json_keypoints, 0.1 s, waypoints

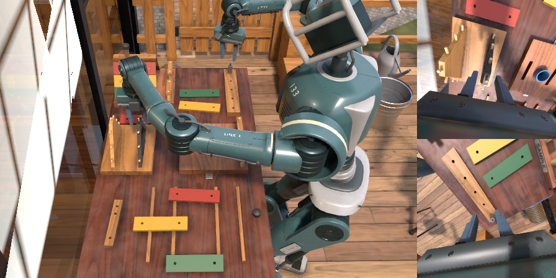R 420 -360 148, 0 0 -100, 100 0 0, 38. L 590 84 149, 0 0 -100, -94 -35 0, 38. Base. Camera 70 951 1098, 21 -66 -72, -95 -33 2
{"right": {"points": [420.4, -359.4, 267.5, 391.4, -359.9, 147.6, 449.0, -359.8, 147.5]}, "left": {"points": [590.2, 83.7, 269.0, 562.9, 74.0, 148.9, 617.4, 94.6, 149.0]}, "base": [0.0, 0.0, 0.000]}

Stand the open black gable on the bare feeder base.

{"right": {"points": [420.6, -359.1, 267.5, 391.4, -359.4, 147.6, 449.0, -358.7, 147.4]}, "left": {"points": [590.3, 84.9, 235.0, 562.9, 74.0, 115.1, 617.4, 94.6, 114.9]}, "base": [-0.5, -0.1, 0.000]}
